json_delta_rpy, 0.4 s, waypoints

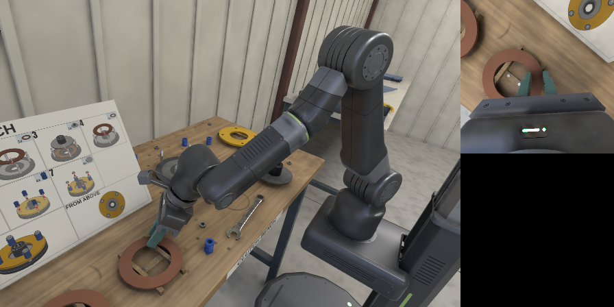R 428 511 30, 31 29 -91, 69 -73 0, 24. Base. Camera 71 816 536, 45 -75 -49, -81 -57 13

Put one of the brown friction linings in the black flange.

{"arm": {"position": {"x": 0.1, "y": -1.5, "z": 17.0}, "grip": 0.00}, "base": {"forward": 0.1, "left": 0.0, "turn_left": 0.0}}
